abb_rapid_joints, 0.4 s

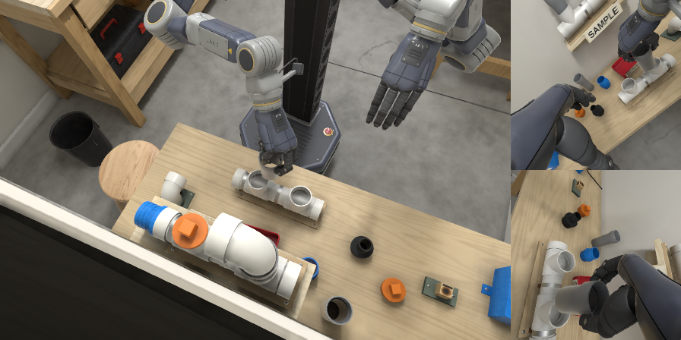R joints -13 75 -69 69 45 -70 3, 510 201 208, 31 -16 -94, 38 93 -3, 49, tips 15 14 125, 24 78 125, 6 78 125, -10 42 56, -22 42 51. L joints -89 -67 142 126 82 -111 17, 325 365 323, 0 0 -100, -100 0 0, 96, tips 15 12 123, 21 -106 124, 4 -106 125, -13 -107 122, -28 -104 102. Torso joints 601. Base. Camera 793 374 884, -32 -26 -91, -51 86 -6
T_ROB_R: MoveAbsJ [-12.7,74.6,-68.7,69.5,45.0,-70.4,2.8], vmax, fine, tool0;
T_ROB_R: g_MoveTo 48.7;
T_ROB_R: Set_thumb [15.1,14.0,124.6];
T_ROB_R: Set_index [23.9,77.5,125.4];
T_ROB_R: Set_middle [5.8,78.0,125.4];
T_ROB_R: Set_ring [-10.0,42.3,55.9];
T_ROB_R: Set_little [-22.0,42.0,50.6];
T_ROB_L: MoveAbsJ [-89.4,-66.5,141.9,125.7,81.8,-110.6,17.1], vmax, fine, tool0;
T_ROB_L: g_MoveTo 96.0;
T_ROB_L: Set_thumb [15.0,11.9,123.1];
T_ROB_L: Set_index [21.1,-105.6,124.2];
T_ROB_L: Set_middle [4.0,-106.2,125.3];
T_ROB_L: Set_ring [-12.6,-106.9,121.5];
T_ROB_L: Set_little [-28.2,-104.4,102.2];
Set_torso [601.2];
Set_base [0.0,0.0,0.0];

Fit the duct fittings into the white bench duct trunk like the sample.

T_ROB_R: MoveAbsJ [-26.5,77.9,-66.4,47.4,51.1,-59.8,-9.8], vmax, fine, tool0;
T_ROB_R: g_MoveTo 33.8;
T_ROB_R: Set_thumb [19.0,54.2,112.4];
T_ROB_R: Set_index [21.9,56.4,121.3];
T_ROB_R: Set_middle [5.2,56.8,119.1];
T_ROB_R: Set_ring [-10.1,42.5,55.8];
T_ROB_R: Set_little [-21.6,42.1,50.5];
T_ROB_L: MoveAbsJ [-89.5,-66.7,142.0,125.7,81.9,-110.6,17.4], vmax, fine, tool0;
